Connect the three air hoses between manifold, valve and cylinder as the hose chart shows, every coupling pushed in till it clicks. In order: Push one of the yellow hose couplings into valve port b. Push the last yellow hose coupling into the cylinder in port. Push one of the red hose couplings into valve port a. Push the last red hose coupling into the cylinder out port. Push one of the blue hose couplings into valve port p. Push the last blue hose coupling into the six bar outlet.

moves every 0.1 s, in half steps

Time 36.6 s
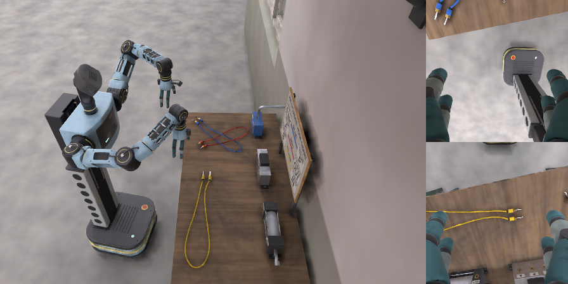C546 R463794523500600500520500598112t519434631i519566631m481566631r481434631e408770481 L439789613500600500480500402112t519566631i519434631m481434631r481566631e384743665

R497500497 L496498499
R487502485e494500480
R474506463e486496452
R456512434e469488413
R437518410e449484384 L497498495
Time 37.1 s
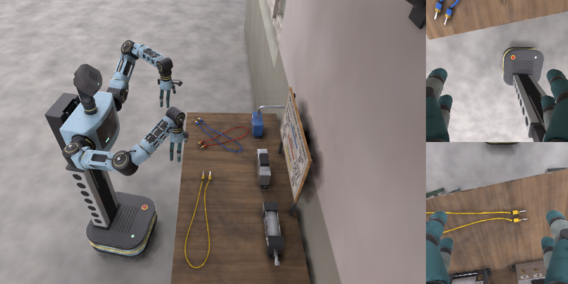C546 R461795519500600500520500598112t519434631i519566631m481566631r481434631e406770474 L439789613500600500480500402112t519566631i519434631m481434631r481566631e384743665

R423522388e428476369
R412526375e406466366
R407528370e392478371
R403530367e386496381
R404530365
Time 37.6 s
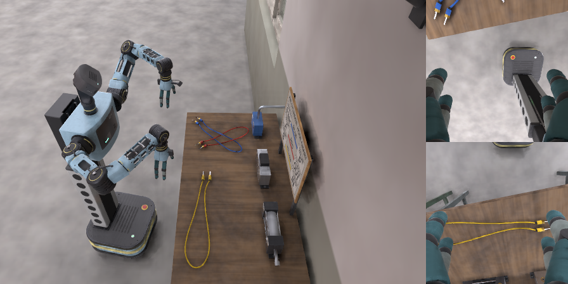C546 R443801493501600500520500598112t519434631i519566631m481566631r481434631e388766448 L439788612500600500480500402112t519566631i519434631m481434631r481566631e384743665

R404530365
R409528370
R415526380
R427522397
R439518416 L498500502
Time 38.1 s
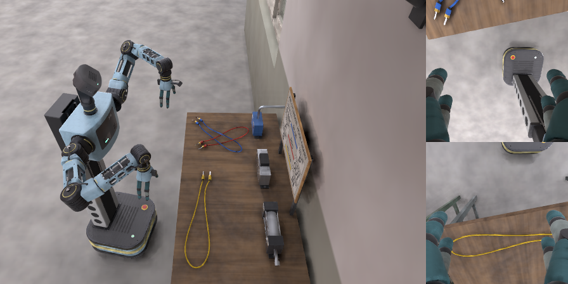C546 R427806469501600501520499598112t519434631i519566631m481566631r481434631e365772432 L438788612500600500480500402112t519566631i519434631m481434631r481566631e384743665

R458512443
R475506468
hold
hold
hold
hold
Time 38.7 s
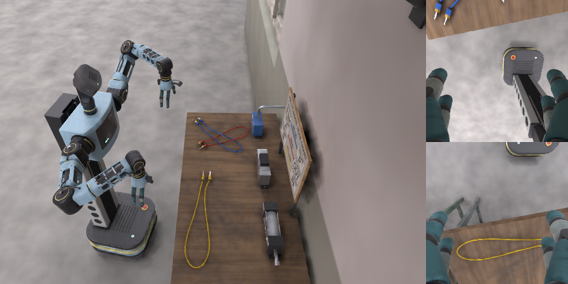C546 R423807463500600500520500598112t519434631i519566631m481566631r481434631e357774430 L439788612500600500480500402112t519566631i519434631m481434631r481566631e384743665

hold
hold
R496498501
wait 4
R498498500 B505499501
B512496504
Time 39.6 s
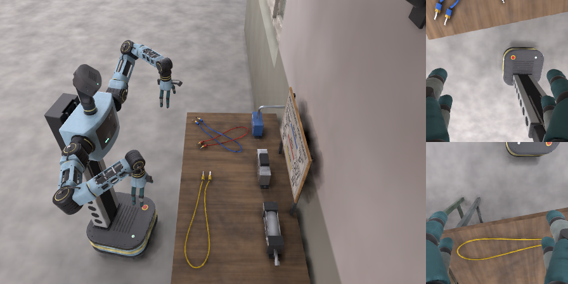C546 R423807463500600500520500598112t519434631i519566631m481566631r481434631e358774429 L439788612500600500480500402112t519566631i519434631m481434631r481566631e384743665

B520493506
B528491508
B535490510
B541488512
B546486514
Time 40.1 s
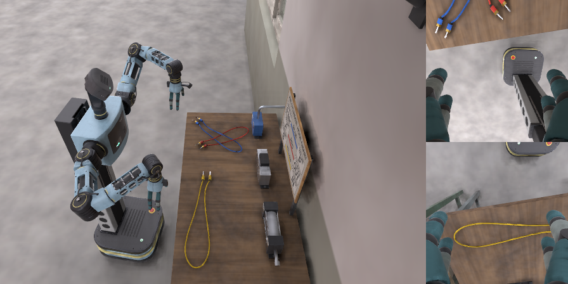C546 R444807457500600500516500599112t519434631i519566631m481566631r481434631e377774422 L454788607500600500484500401112t519566631i519434631m481434631r481566631e396743658

B551484515
B555483516
B557483517
B558483518
B559482518
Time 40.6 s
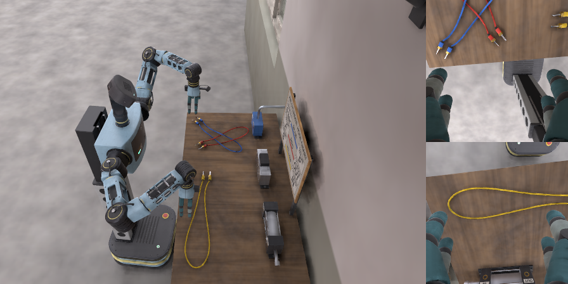C546 R479807449500600500510500600112t519434631i519566631m481566631r481434631e414774410 L479788599500600500490500400112t519566631i519434631m481434631r481566631e417743647

B558482517
B556483516
B553484516
B549485515
B544487513
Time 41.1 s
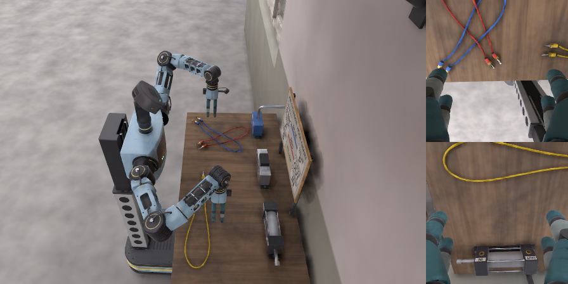C546 R512807444500600500504500600112t519434631i519566631m481566631r481434631e450774401 L504788593500600500496500400112t519566631i519434631m481434631r481566631e439743638

B538489511
B531490509
B524492507
B516495505
B508498502
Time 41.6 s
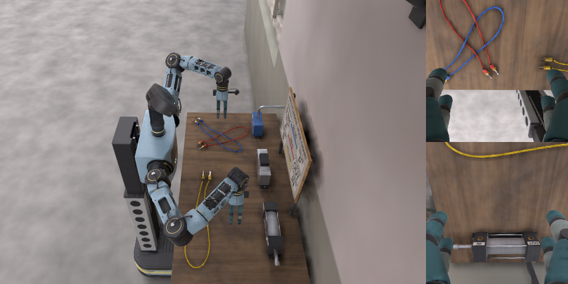C546 R528807442500600500501500600112t519434631i519566631m481566631r481434631e469774397 L515788591500600500499500400112t519566631i519434631m481434631r481566631e450743633

hold
hold
hold
hold
hold
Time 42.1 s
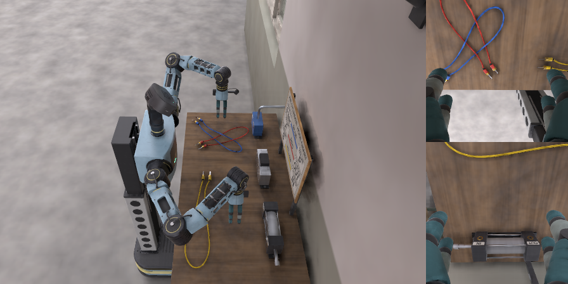C546 R527807442500600500501500600112t519434631i519566631m481566631r481434631e470774397 L515788592500600500499500400112t519566631i519434631m481434631r481566631e451743633

hold
hold
hold
E497502
E478515
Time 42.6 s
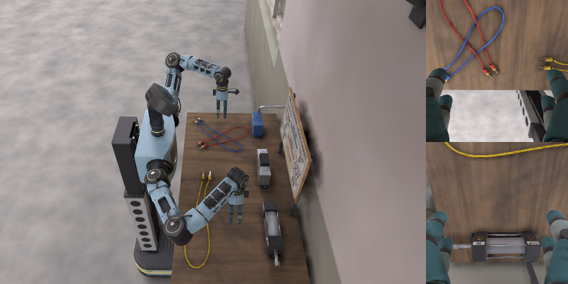C546 R527807442500600500501500600112t519434631i519566631m481566631r481434631e470774397 L515788592500600500499500400112t519566631i519434631m481434631r481566631e451743633

E449534
E423552
E413558
E427549
hold
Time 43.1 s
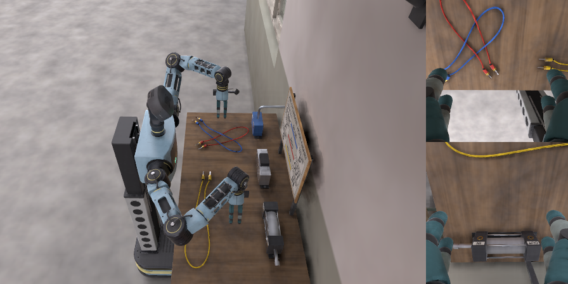C546 R527807442500600500501500600112t519434631i519566631m481566631r481434631e470774397 L515788592500600500499500400112t519566631i519434631m481434631r481566631e451743633

hold
hold
hold
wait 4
L500502502500502498500
L504506504498508496500
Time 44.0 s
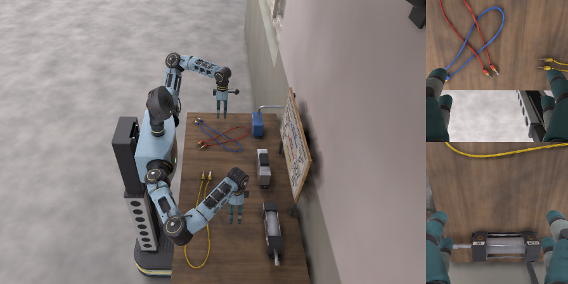C546 R528807442500600500501500600112t519434631i519566631m481566631r481434631e470774397 L515788592500600500499500400112t519566631i519434631m481434631r481566631e451743633

L508512510498514494500e496508506
L512520514496522490500e492510508
L518528518496532486500e486514510
L522536520496540482500e484522516
L526544522496550478500e484528518
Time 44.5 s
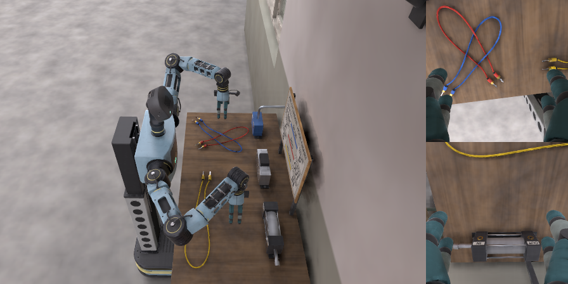C546 R528807442500600500501500600112t519434631i519566631m481566631r481434631e470774397 L518792594505600497485498401112t519566631i519434631m481434631r481566631e449745635

L530552522498560474500e482536522
L534558520500570470500e482542524
L538562512502580464500e482546524
L540568502504590460500e484554526
L540572490508600454500e486560526
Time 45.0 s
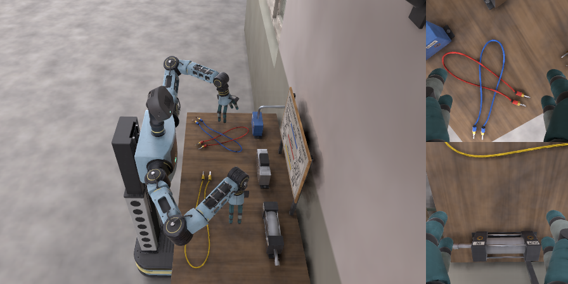C546 R528807442500600500501500600112t519434631i519566631m481566631r481434631e470774397 L526803597521597490443504418112t519566631i519434631m481434631r481566631e446754640

L540574472512610446500e490568526
L545582442509608436500e500586528
L559596395487584428500e520616528
L565602367481574420500e538632522
L555596372505588406500
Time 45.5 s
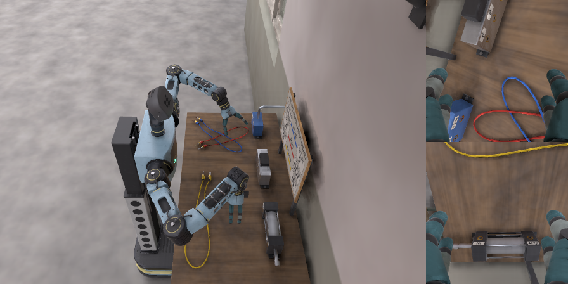C546 R527807442500600500501500600112t519434631i519566631m481566631r481434631e470774397 L538822584548580465413541473112t519566631i519434631m481434631r481566631e448773645

L535568386541608384500
L525512384561616355500
L521440364561614333500
L505382340552610318500
L468354322544606306500
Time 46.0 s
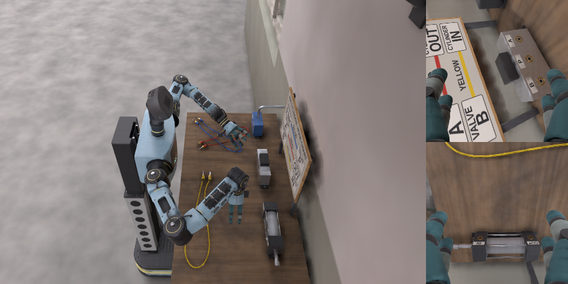C546 R527807442500600500501500600112t519434631i519566631m481566631r481434631e470774397 L546821558569535437492591542112t519566631i519434631m481434631r481566631e453790645

L418356315538604300500e562580473
L362380315536602296500
L314422328532604296500
L283470350528604298500
L273522380524606302500
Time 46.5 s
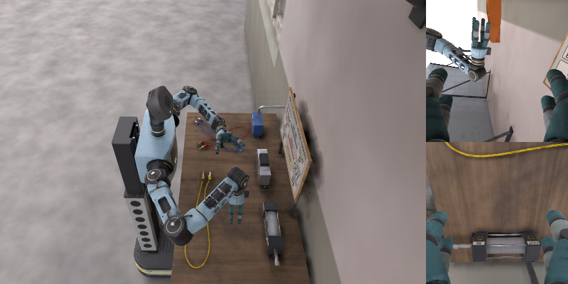C546 R528807442500600500501500600112t519434631i519566631m481566631r481434631e470774397 L520798522517486402599501517112t519566631i519434631m481434631r481566631e467804638

L279570414520608306500
L304612450518610314500
L340642481518610324500
L382658507519610336500
L428662529521610348500
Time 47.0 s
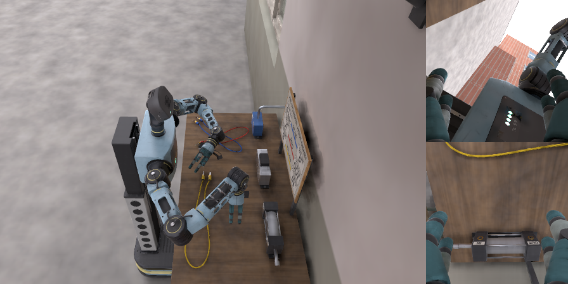C546 R528807442500600500501500600112t519434631i519566631m481566631r481434631e470774397 L481819511447525419519411460112t519566631i519434631m481434631r481566631e482811626

L472656542525606360500
L510640550529600372500e567488435
L540618552531592384500e561484437
L560592549533584396500e553486440
L572568545533574410500e548484444
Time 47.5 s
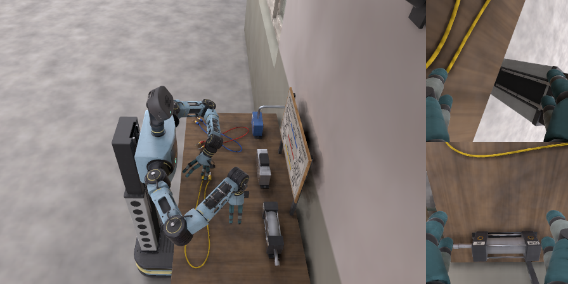C546 R528807442500600500501500600112t519434631i519566631m481566631r481434631e470774397 L480846519452579462428440466112t519566631i519434631m481434631r481566631e495809615

L576546539533564422500e540486450
L572530531529552434500e532488456
L564516525528542444500e528486462
L552508520522532456500e520490470
L540502514518524466500
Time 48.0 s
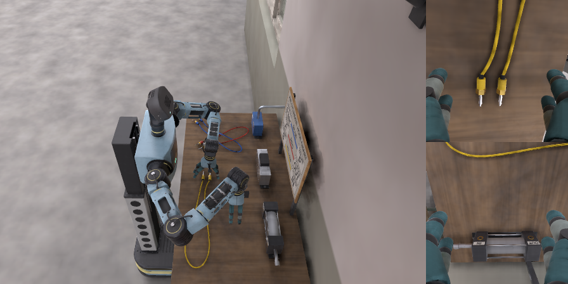C546 R528807442500600500501500600112t519434631i519566631m481566631r481434631e470774397 L496855527490599495401490497112t519566631i519434631m481434631r481566631e501807606

L526500510512514478500
L512498506506508488500
L504498502
hold
hold
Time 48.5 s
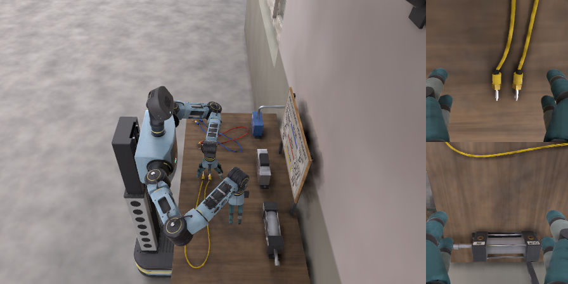C546 R528807442500600500501500600112t519434631i519566631m481566631r481434631e470774397 L500855528500600500400500504112t519566631i519434631m481434631r481566631e502806605

hold
hold
hold
L496498504
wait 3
L498500502
hold
hold
L498504502t500488500i500512500m500512500r500488500
L498508502
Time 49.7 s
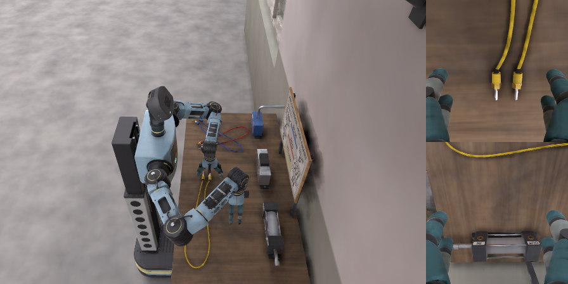C546 R528807442500600500501500600112t519434631i519566631m481566631r481434631e470774397 L499855529500600500400500504111t519563631i519436631m481436631r481564631e502806605

L496512500t500489500i500511500m500511500r500489500
L496514500t500489499i500510499m500510499r500490499
L496516500498506500500t500489500i500511500m500511500r500489500
L496520502496514500500t500489500i500511500m500511500r500489500
L496534502494522500500t500488500i500512500m500512500r500488500
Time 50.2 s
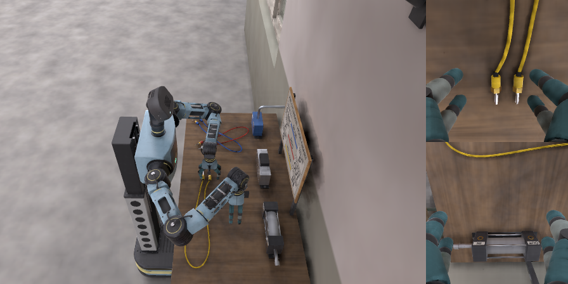C546 R528807442500600500501500600112t519434631i519566631m481566631r481434631e470774397 L499858528500600499400500506074t519544631i519454631m481454631r481546631e501807605

L496546502492526500500t500488500i500511500m500511500r500489500
L496554502t500488500i500511500m500511500r500489500
L496552502496512500500t500488500i500512500m500512500r500488500
L496544502t500488500i500512500m500512500r500488500
L498534502t500495500i500512500m500512500r500489500
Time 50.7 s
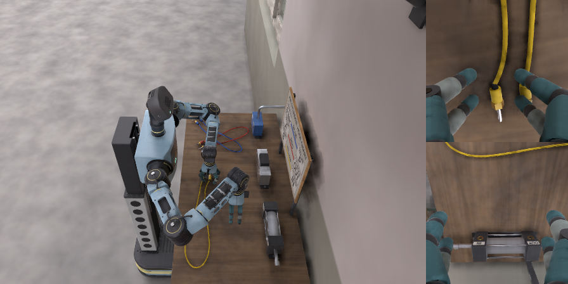C546 R528807442500600500501500600112t519434631i519566631m481566631r481434631e470774397 L499868528499600496402500518039t519526631i519470631m481470631r481529631e499810607

L498524502t500496500i500506500m500506500r500495500
Li500502500m500502500r500499500
Lt500494498i500506498m500506498r500494498
Lt500491498i500512497m500511497r500488497
Lt500491497i500513496m500513496r500487496
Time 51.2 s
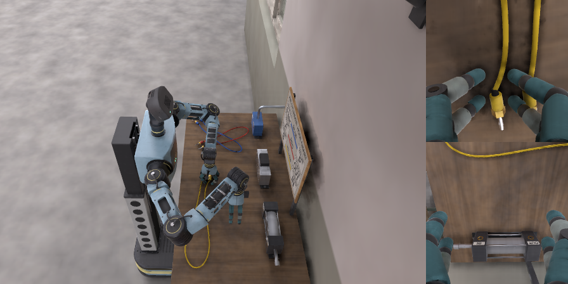C546 R527807442500600500501500600112t519434631i519566631m481566631r481434631e470774397 L499871528499600496402500519021t519518630i519481630m481479630r481520630e499811607

Lt500504501i500498501m500499501r500501501
Lr500506502
Lm500492503r500508503
Lt500502501m500492503r500507503
Lm500492502r500507502
